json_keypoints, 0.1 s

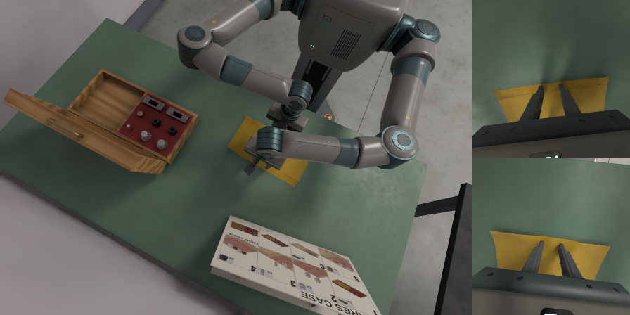R 499 -30 15, 9 -1 -100, 7 100 0, 39. L 617 -39 15, -12 1 -99, -6 -100 0, 39. Base. Camera 940 -21 900, -32 -12 -94, -46 89 4
{"right": {"points": [488.6, -28.9, 134.5, 497.3, -59.4, 15.1, 501.1, -1.0, 14.8]}, "left": {"points": [631.4, -39.8, 133.9, 615.2, -68.5, 14.8, 618.9, -9.2, 14.8]}, "base": [0.0, 0.0, 0.000]}

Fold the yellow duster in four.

{"right": {"points": [489.6, -29.1, 129.6, 498.3, -59.6, 10.2, 502.2, -1.2, 9.9]}, "left": {"points": [631.5, -39.9, 129.2, 614.7, -68.5, 10.1, 618.5, -9.1, 10.2]}, "base": [-0.1, 0.0, 0.000]}
